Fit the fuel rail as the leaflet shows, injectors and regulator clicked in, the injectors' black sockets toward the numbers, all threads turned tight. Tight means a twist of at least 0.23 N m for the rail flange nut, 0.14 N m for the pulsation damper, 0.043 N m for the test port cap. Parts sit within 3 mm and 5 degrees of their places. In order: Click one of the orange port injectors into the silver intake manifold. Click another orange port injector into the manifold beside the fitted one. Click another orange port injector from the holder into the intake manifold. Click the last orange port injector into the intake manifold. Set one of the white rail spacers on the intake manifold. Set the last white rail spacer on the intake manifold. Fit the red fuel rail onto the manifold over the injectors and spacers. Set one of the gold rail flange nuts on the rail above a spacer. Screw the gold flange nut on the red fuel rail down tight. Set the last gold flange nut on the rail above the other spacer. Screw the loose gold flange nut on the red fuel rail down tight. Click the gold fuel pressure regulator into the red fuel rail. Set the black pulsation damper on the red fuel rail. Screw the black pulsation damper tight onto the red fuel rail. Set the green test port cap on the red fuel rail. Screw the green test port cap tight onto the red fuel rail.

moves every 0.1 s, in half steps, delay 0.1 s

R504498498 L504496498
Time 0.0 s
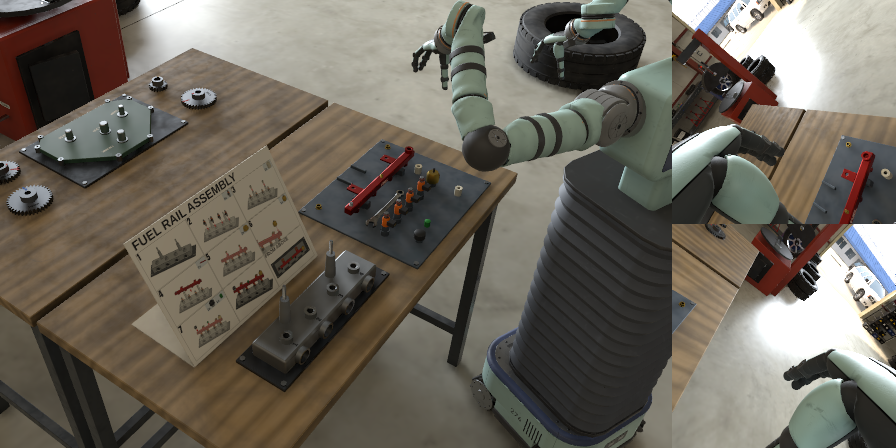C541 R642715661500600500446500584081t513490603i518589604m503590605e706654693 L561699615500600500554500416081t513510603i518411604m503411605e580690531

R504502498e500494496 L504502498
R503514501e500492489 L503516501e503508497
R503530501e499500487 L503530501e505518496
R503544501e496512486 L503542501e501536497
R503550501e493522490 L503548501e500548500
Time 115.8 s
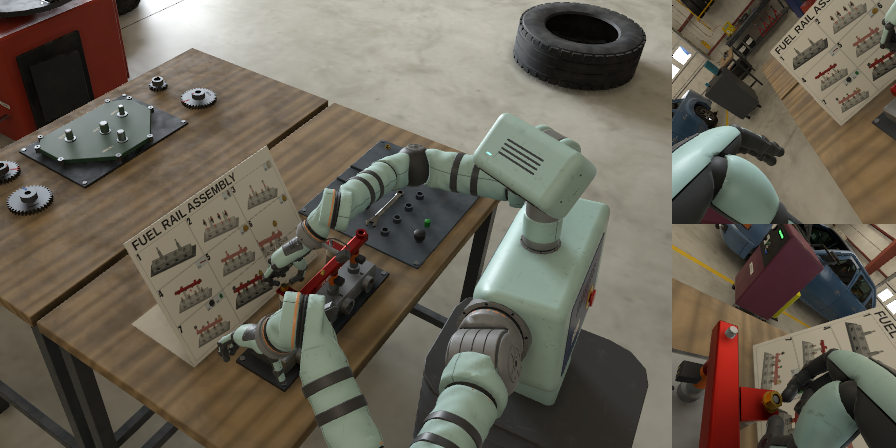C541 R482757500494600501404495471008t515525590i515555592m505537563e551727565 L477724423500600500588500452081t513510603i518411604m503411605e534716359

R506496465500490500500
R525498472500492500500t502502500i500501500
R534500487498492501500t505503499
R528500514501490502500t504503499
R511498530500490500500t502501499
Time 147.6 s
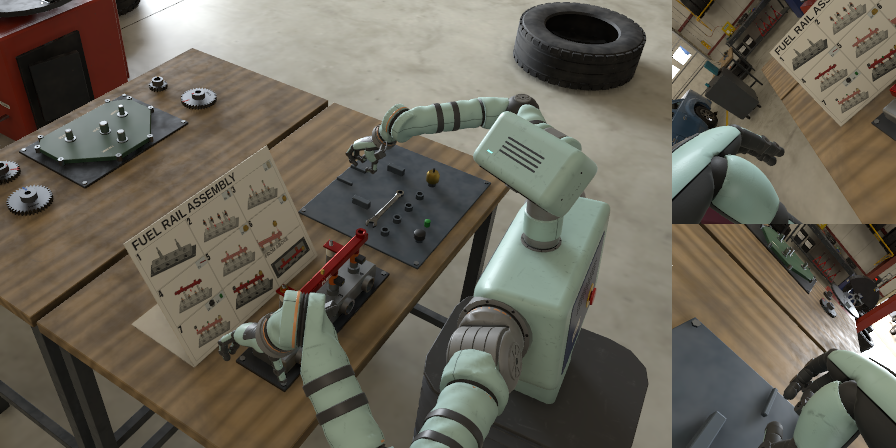C541 R525769618500600500422500563015t514520590i514559591m506536562e618719610 L477724423500600500588500452081t513510603i518411604m503411605e534716359

R537520595500512500500
R536520593503512501500
R534520594503512501500
R535522596500512500500
R534524594500512500500
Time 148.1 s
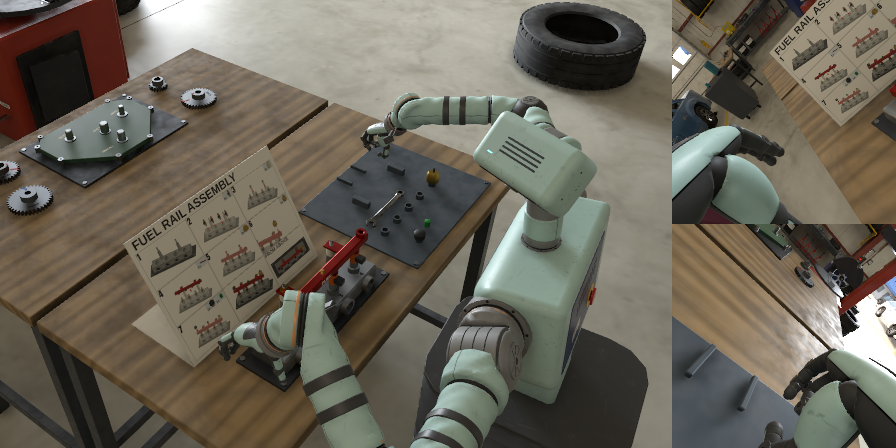C541 R534775645500600500430500571015t514520590i514559591m506536562e622721609 L478724423500600500588500452081t513510603i518411604m503411605e534716359

R533524590502512499500
R532524584502510499500
R526522569503508501500
R519520555503508501500
R516520541502506499500
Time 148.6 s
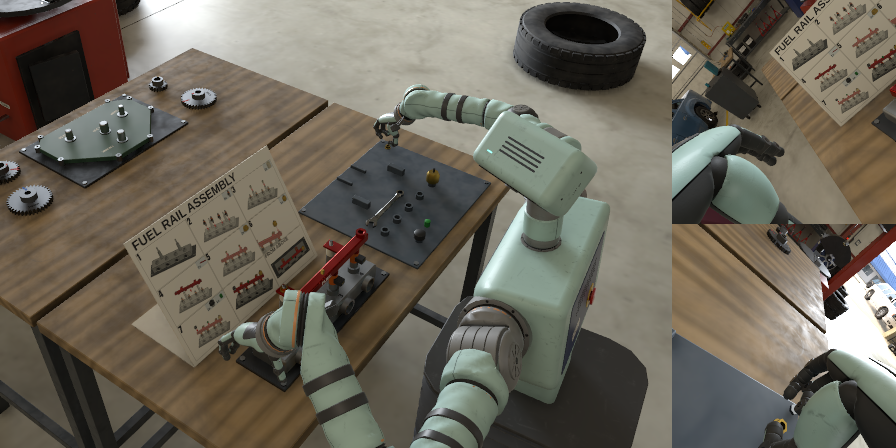C541 R543783669500600499437500578015t514520590i514559591m506536562e618727609 L477724423500600500588500452081t513510603i518411604m503411605e534716359

R513520529502504499500
R506520515
R502520504500502500500
R502518499
R501516497
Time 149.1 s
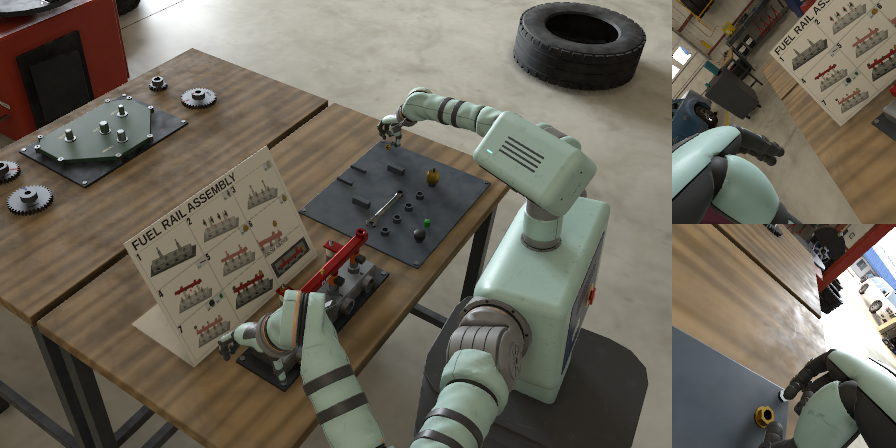C541 R545789676500600500440500580015t514520590i514559591m506536562e612731608 L478724423500600500588500452081t513510603i518411604m503411605e534716359

R502510499
R500506500
R501502497
R501498497
hold
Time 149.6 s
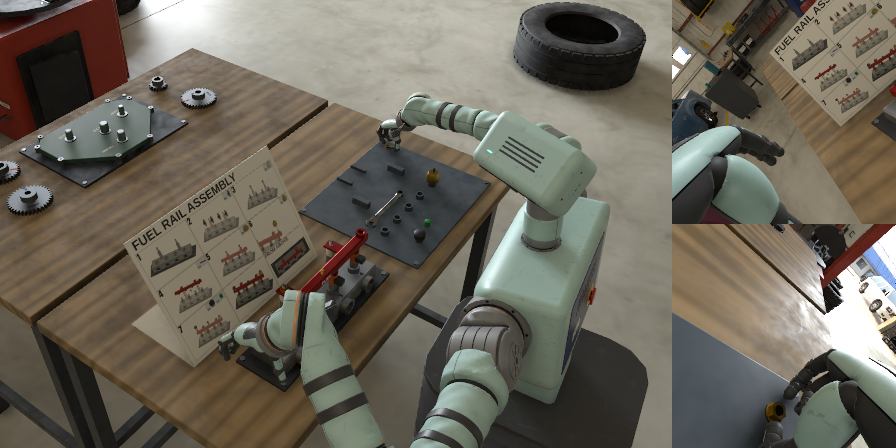C541 R545793676500600500440500580015t514520590i514559591m506536562e611733608 L478724423500600500588500452081t513510603i518411604m503411605e535716359

Ri500500501
R502498499
hold
R501498497t501505500i501495500
R502498495
R502498495i500495500
Ri500495500
Rt500501500i500495500
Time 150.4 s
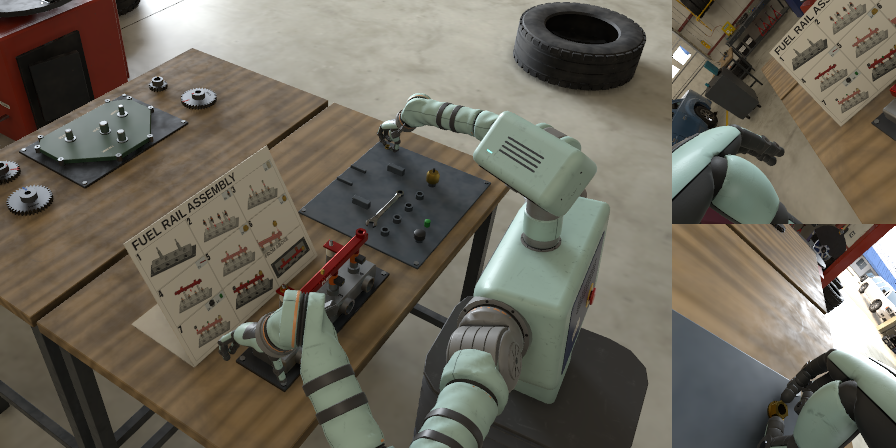C541 R545793676500600500440500580008t515524590i515554592m506536562e612733608 L477724423500600500588500452081t513510603i518411604m503411605e534716359

Rt500502500i501495500
Rt500503500i501495500
Rt500501499i500498499
Rt500503498i500497497m500500498
Rm500500497
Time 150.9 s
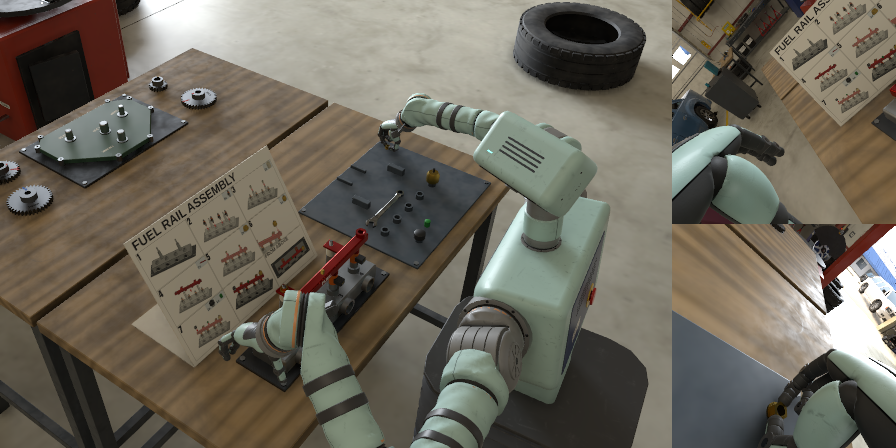C541 R545793676500600500440500580005t515525591i515549593m506536562e612733608 L478724423500600500588500452081t513510603i518411604m503411605e535716359

Rt500505498i501495498
Rm500500497
hold
R500496496m500500497
hold
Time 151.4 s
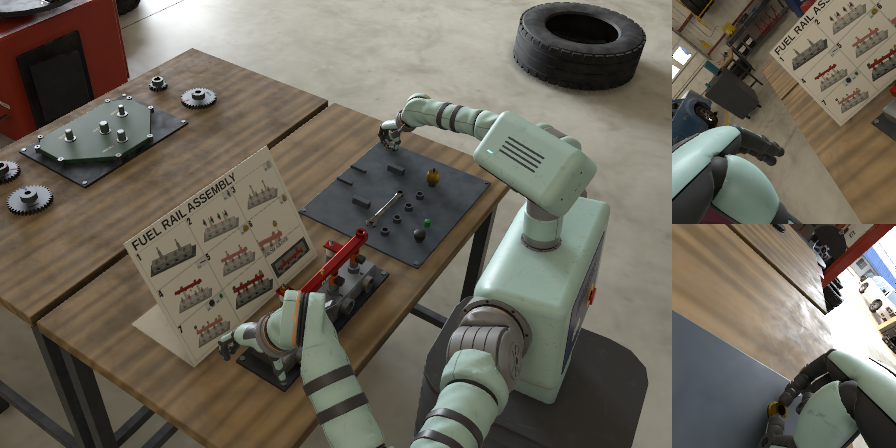C541 R545793676500600500440500580005t515525590i515550592m506536558e612733608 L478724423500600500588500452081t513510603i518411604m503411605e535716359

hold
Rm500501498
hold
R501496497
R500490489501498502500
R498484479501496502500
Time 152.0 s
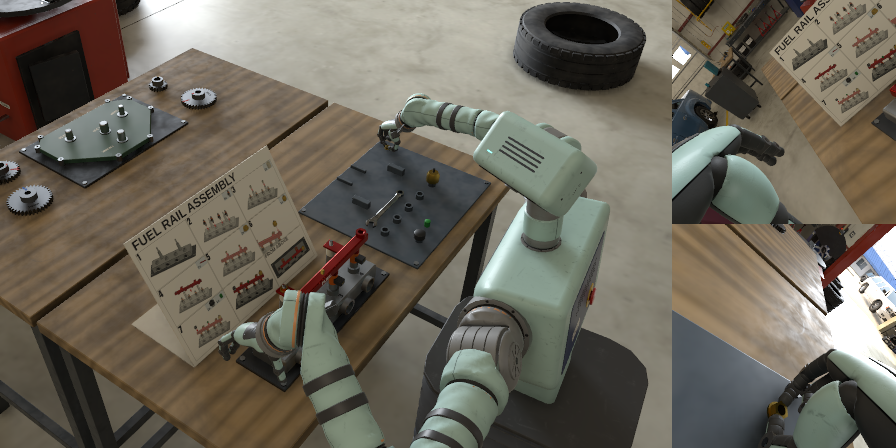C541 R545792675500600500440500580005t515525590i515550592m506537554e612733608 L477724423500600500588500452081t513510603i518411604m503411605e534716359

R494478466500494500500e522478506
R488474448500492500500
R483470431500488500500
R480466419498484501500
R475462408499484503500
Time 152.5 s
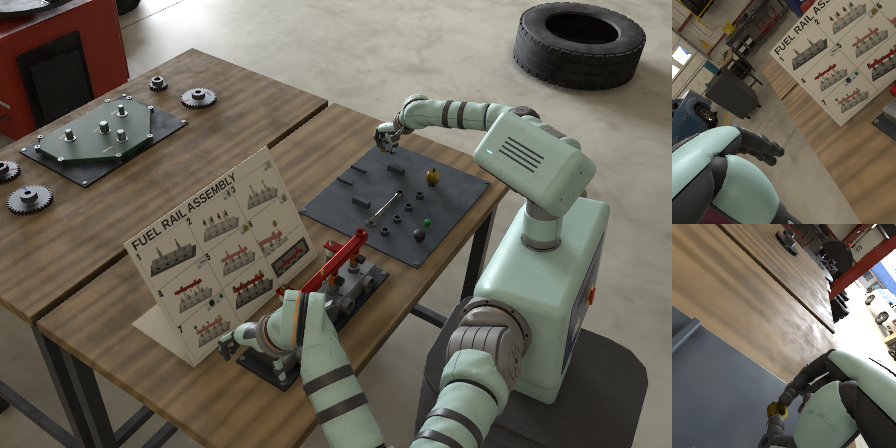C541 R541786662500600501434499575005t515525590i515550592m506537554e620727609 L478724423500600500588500452081t513510603i518411604m503411605e534716359

R475460402499482503500
R473462398498482501500
R471462399498482501500
R471462399498482501500
R472462396498482501500
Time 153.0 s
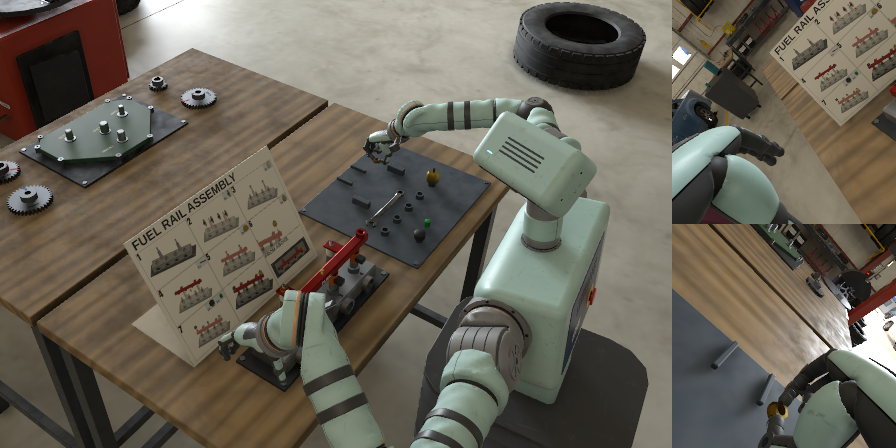C541 R534777635498600501422498563005t515525590i515550592m506537554e626721609 L478724423500600500588500452081t513510603i518411604m503411605e534716359

R472462396499482503500
R473464398499482503500
R473464398500480500500
R473464398500480500500e468494501
R471464399498482501500e456494499
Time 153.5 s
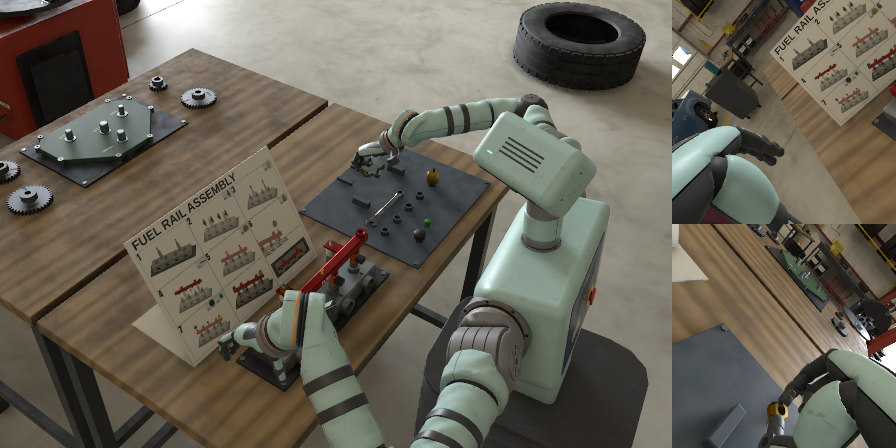C541 R526768607497600501413497549005t515525590i515550592m506537554e622719610 L478724423500600500588500452081t513510603i518411604m503411605e534716359

R471466399498482501500
R473468398498482501500
R474468400499482503500
R474468400499482503500
R474468400500482500500
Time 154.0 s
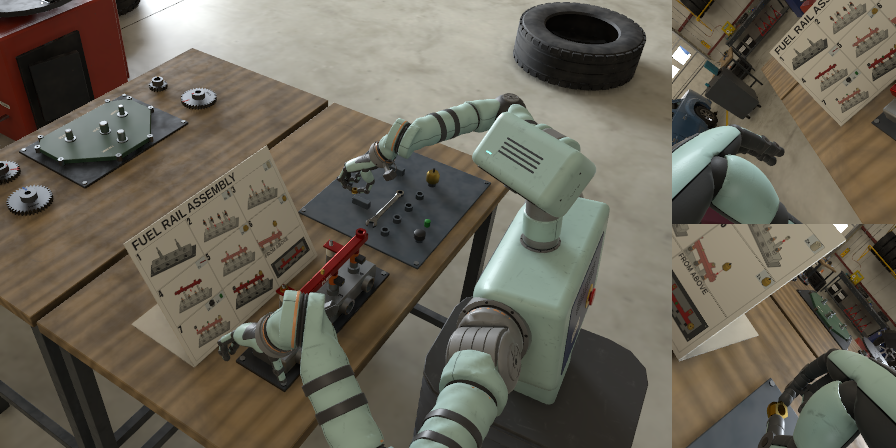C541 R518759579496600500406496533005t515525590i515550592m506537554e609718609 L477724423500600500588500452081t513510603i518411604m503411605e534716359

R475468397500482500500
R473470398499484503500
R473472398499484503500
R475474402498482501500
R478478409498484501500
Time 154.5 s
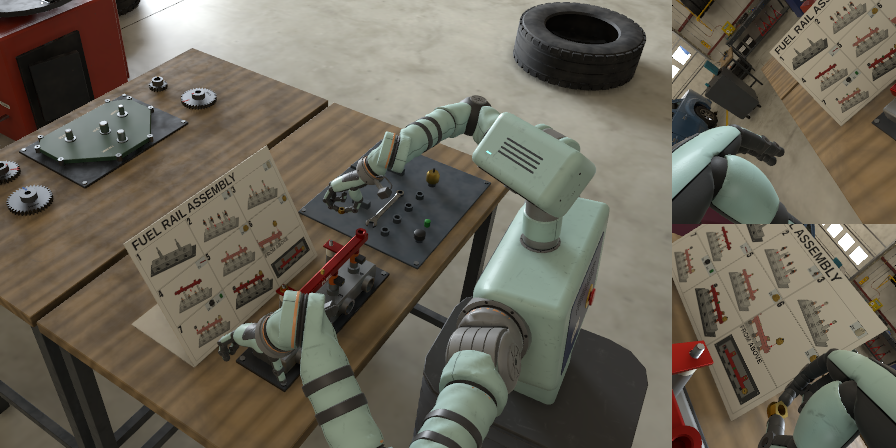C541 R510752550495600500402495517005t515525590i515550592m506537554e588717603 L477724423500600500588500452081t513510603i518411604m503411605e534716359

R480484419499486503500
R485494435501488502500
R491504454500490500500
R497510477
R502512495
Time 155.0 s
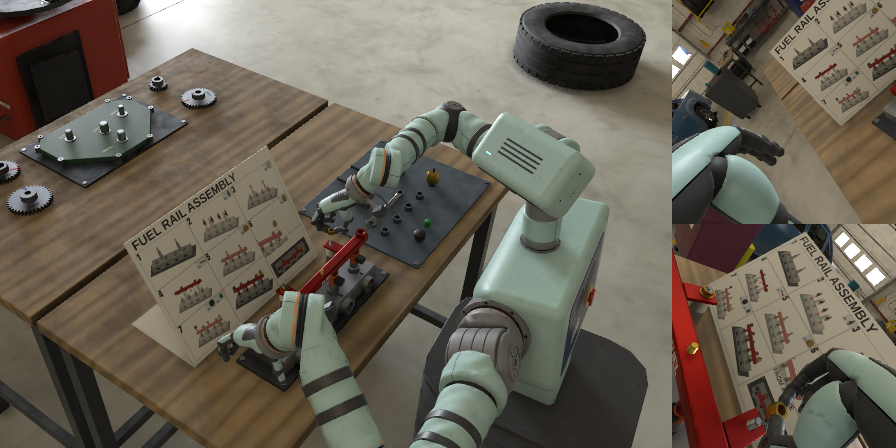C541 R505750532495600500400495506005t515525590i515550592m506537554e573716593 L477724423500600500588500452081t513510603i518411604m503411605e534716359

R504508500
hold
R503498501
hold
Rt500504499i501494497
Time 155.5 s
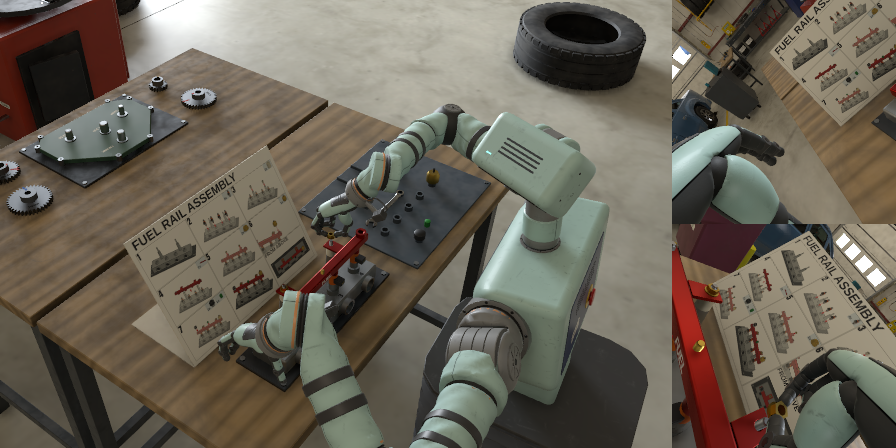C541 R505752532495600499400495506005t515525590i515550592m506537554e572717593 L477724423500600500588500452081t513510603i518411604m503411605e534716359

hold
R503498503
R504498505
hold
hold
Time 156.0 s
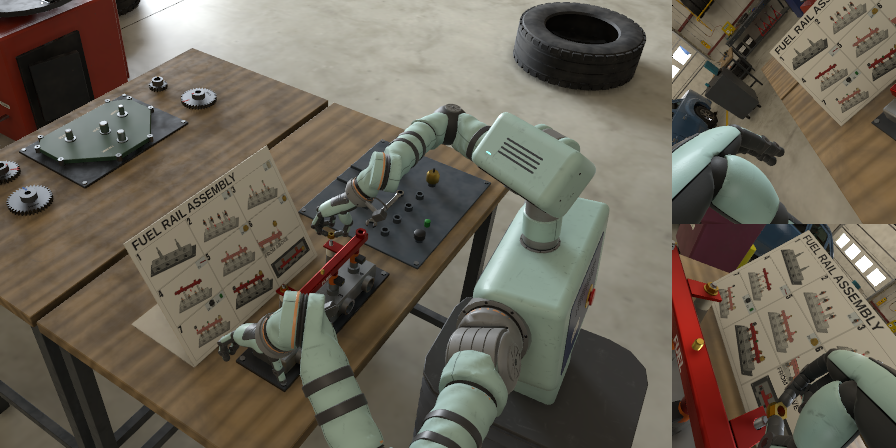C541 R505752532495600499400495506006t515525591i515549592m506537554e573718593 L477724423500600500588500452081t513510603i518411604m503411605e534716359

hold
R503502501
R503506501502500499500
R503508501504500498500
R503508501504500498500
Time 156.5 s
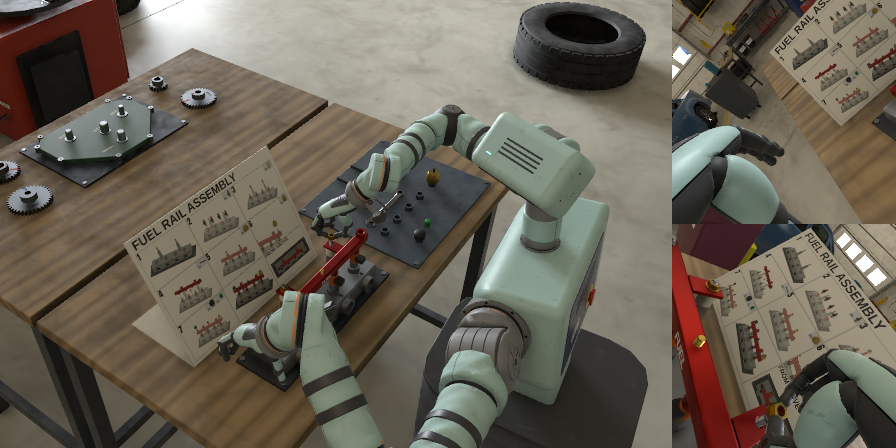C541 R505754532496600500400496506006t515525591i515549592m506537554e573718593 L477724423500600500588500452081t513510603i518411604m503411605e534716359

R503508501
R503506501
R503504503
R503504503
R503506501
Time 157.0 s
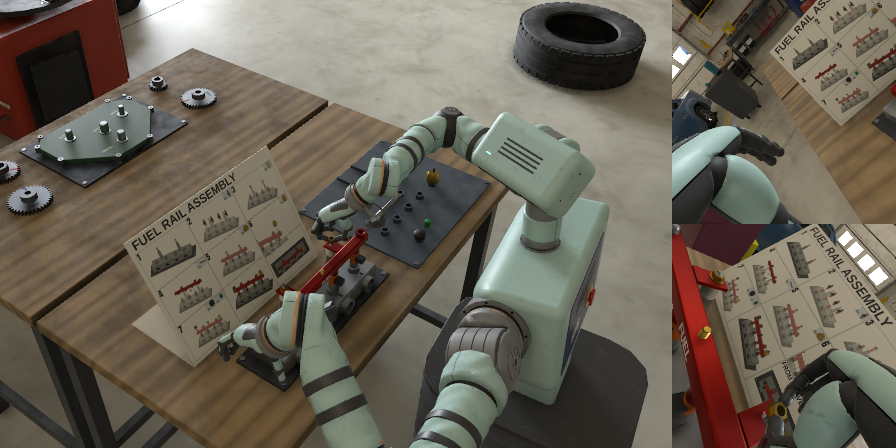C541 R505756533496600501400496506006t515525591i515549592m506537554e572719593 L477724423500600500588500452081t513510603i518411604m503411605e534716359

R502506499
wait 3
Rt500502499i500498498
Rt501500500i500499500
Rt500499500i500501500
Rt500498500i500502500
Rt500497500i500503500
Rt500496500i500503500
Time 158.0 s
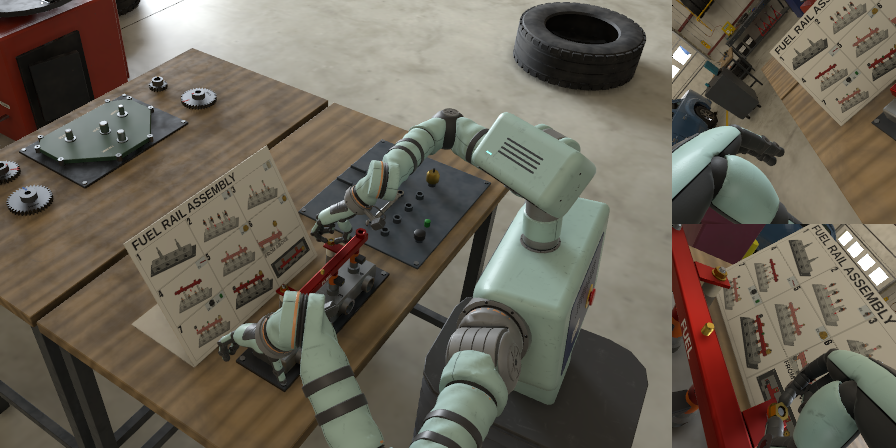C541 R505758533496600501400496506008t515523591i515550592m506537554e572720593 L477724423500600500588500452081t513510603i518411604m503411605e534716359

Rt499498500i499505500m500500502
Rt499502500i499503500m500499505
Rt500503500m500500505
Rm500500505
hold
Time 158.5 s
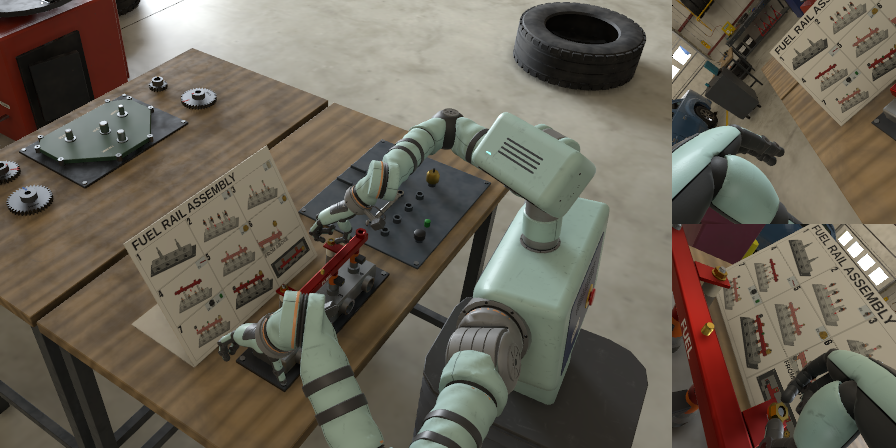C541 R505758533496600501400496506010t514523591i514555592m506537559e572720593 L477724423500600500588500452081t513510603i518411604m503411605e534716359

Rm499500503
hold
R499496503500498500500t500501499i500498499
R487494506500494500500t500501500i500499500
R488494497500492500500t500502499
R498496481500492500500t499504499
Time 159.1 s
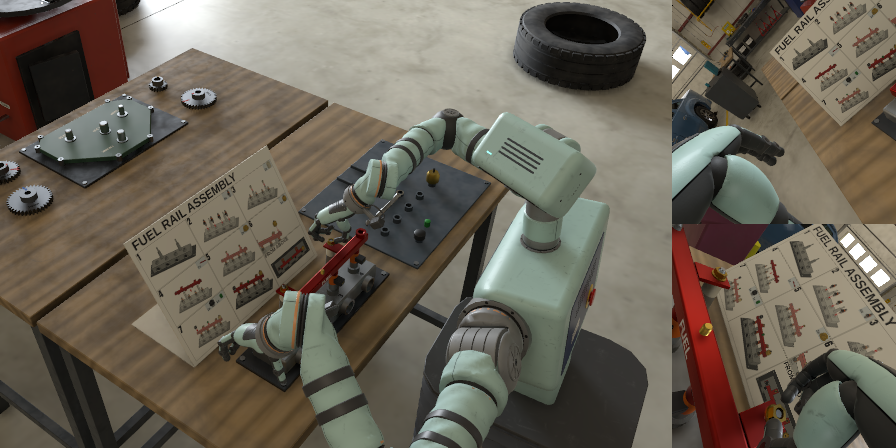C541 R504757533497600501400497504012t515521592i515554592m505537562e572720593 L478724423500600500588500452081t513510603i518411604m503411605e534716359

R512498477500490500500i500500499
R526498489500490500500t501505498
R530498509500490500500
R521496528498490501500t501501499
R504496533500490500500i500499500
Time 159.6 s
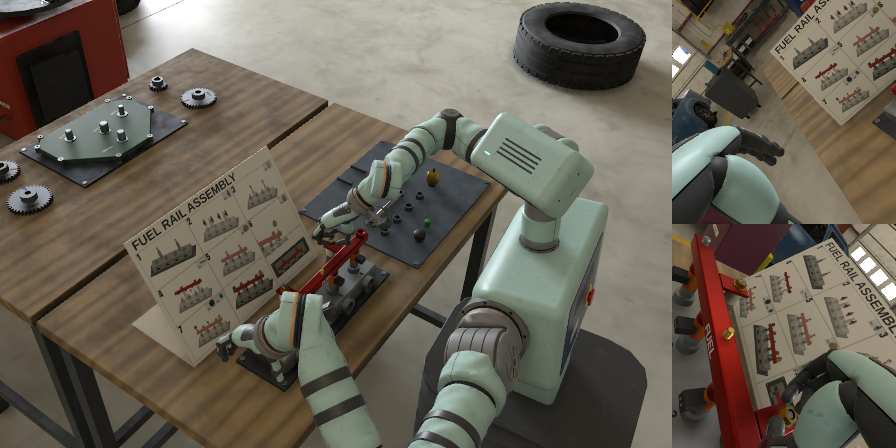C541 R507757531497600501400497495008t514525591i515555591m505537562e574721594 L477724423500600500588500452081t513510603i518411604m503411605e534716359

R484498529500492500500t500499500
R475498509500492500500i501495499
R477498482500490500500i500498500
R491496469500490500500
R512496468500490500500
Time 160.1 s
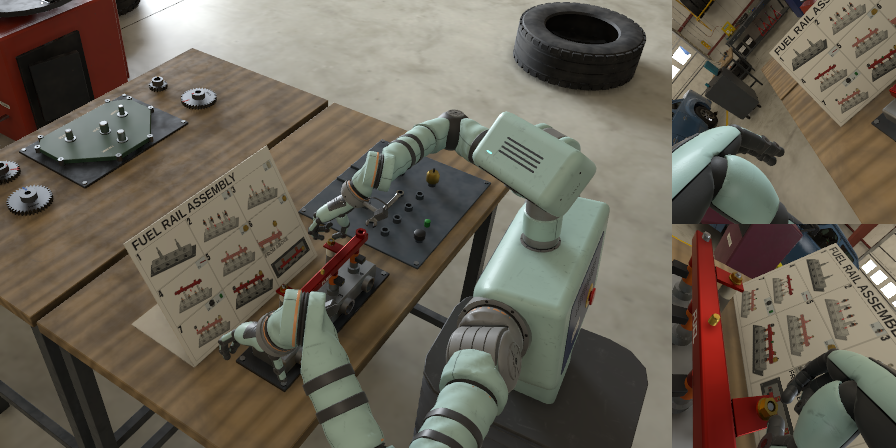C541 R503757534497600501401497486009t513523591i515553592m505537562e575723595 L478724424500600500588500452081t513510603i518411604m503411605e534716359

R526498475498490501500t504503499
R531500495500492500500t505503499
R523498518500492500500
R506498534500490500500t501500500
R487498536500492500500i500499499
